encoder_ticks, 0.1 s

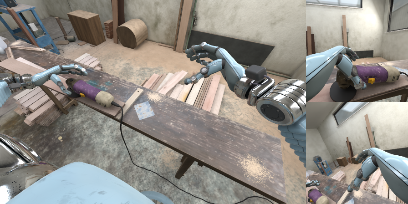R joints 45 39 -32 125 43 -45 80, 494 100 305, -20 85 -49, 94 32 16, 108, tips 16 27 127, 25 151 127, 6 151 127, -12 152 122, -27 153 106. L joints -8 67 18 44 -33 76 121, 373 594 123, 20 -65 -74, -97 -1 -25, 106, tips 16 -28 126, 25 -150 128, 7 -150 127, -12 -151 122, -25 -145 111. Torso joints 356. Camera 124 37 549, 57 30 -77, 47 -88 0
2557,2492,1681,3470,2542,1537,2957,108,16,27,127,25,151,127,6,151,127,-12,152,122,-27,153,106,1958,2812,2258,2544,1675,2917,3426,106,16,-28,126,25,-150,128,7,-150,127,-12,-151,122,-25,-145,111,356

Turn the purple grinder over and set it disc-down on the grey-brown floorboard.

2558,2491,1681,3470,2542,1536,2957,108,16,27,127,24,152,127,6,151,127,-12,153,123,-28,154,105,1866,2846,2328,2624,1703,2902,3478,106,16,-27,126,25,-150,128,7,-150,127,-12,-151,122,-27,-152,106,356
